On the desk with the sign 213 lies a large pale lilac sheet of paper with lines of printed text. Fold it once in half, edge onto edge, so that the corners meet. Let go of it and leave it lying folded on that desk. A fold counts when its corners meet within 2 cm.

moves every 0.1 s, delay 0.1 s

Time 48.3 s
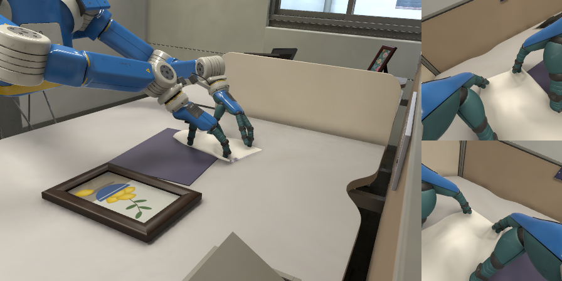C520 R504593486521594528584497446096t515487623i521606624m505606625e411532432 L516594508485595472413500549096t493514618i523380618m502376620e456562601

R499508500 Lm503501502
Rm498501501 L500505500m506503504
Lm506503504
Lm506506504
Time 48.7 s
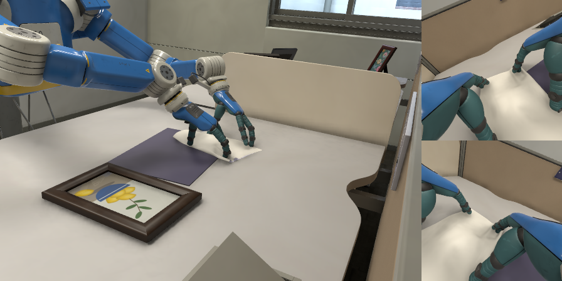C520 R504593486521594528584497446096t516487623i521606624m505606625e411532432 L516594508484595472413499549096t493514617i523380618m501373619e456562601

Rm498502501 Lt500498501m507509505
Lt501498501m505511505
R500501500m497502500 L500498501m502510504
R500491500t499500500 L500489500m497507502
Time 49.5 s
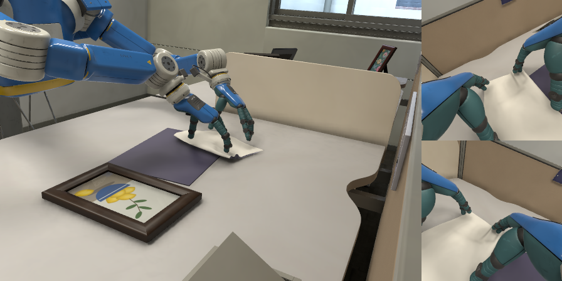C520 R505585486520594528584498446096t515488623i521606624m502608625e411527431 L517586508484595472413500549096t494513619i523380618m502383624e458559602

R480468500 L488468508m502497499
R489484500 L493484504
Rt500499500
L500500500
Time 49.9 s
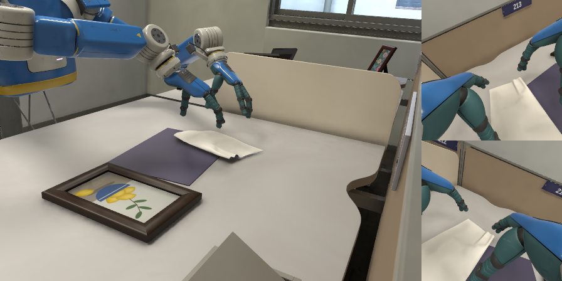C520 R498572486520594528584498446096t515488623i521606624m504607625e407520427 L513573510484595472413500548096t495513619i523380618m504377622e460555604

R498498500 L498498501
R491491500500500499500 L493491504
R483484500 L488484507
R474480499 L483479512
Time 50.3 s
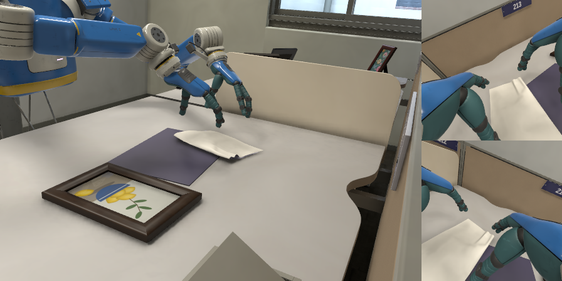C520 R498571486520594528584498446096t515487623i521606624m504607625e407519426 L513573511484595472413500549096t495513619i523380618m504377622e460555605

R470480499 L480478514
R472485499 L482482513
R479490499 L486488510
R488495499 L492494506
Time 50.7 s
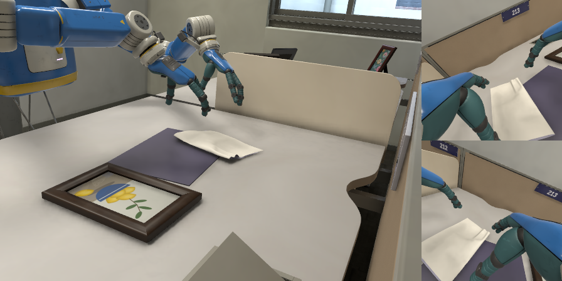C520 R489565485521594528584497446096t515487623i521606624m504607625e401516421 L507566515484595472413500548096t495513619i523380618m504377622e459553610

hold
hold
hold
hold
hold
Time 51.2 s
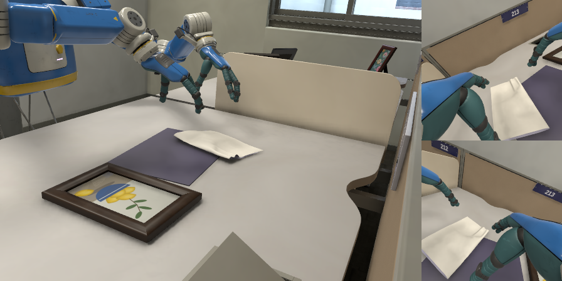C520 R485563485520594528584498446096t515487623i521606624m504607625e400515420 L504564517484595472413500548096t495513619i523380618m504377622e459553612

hold
hold
hold
R499499500499500499500
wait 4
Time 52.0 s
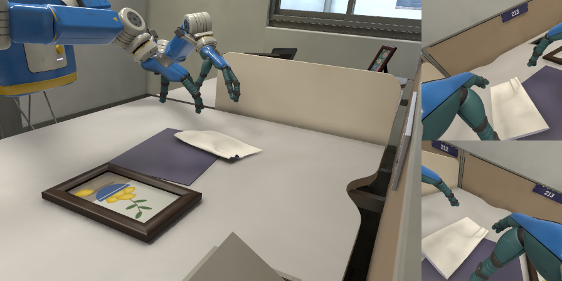C520 R485563485521594527584496446096t515487623i521606624m504607625e400515420 L504564517484595472413500549096t495513619i523380618m504377622e459553612

hold
hold
hold
hold
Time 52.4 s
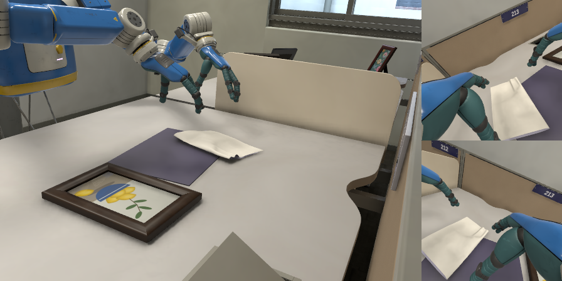C520 R485563485521594527584496446096t515487623i521606624m504607625e400515420 L504564517484595472413500549096t495513619i523380618m504377622e459553612

done
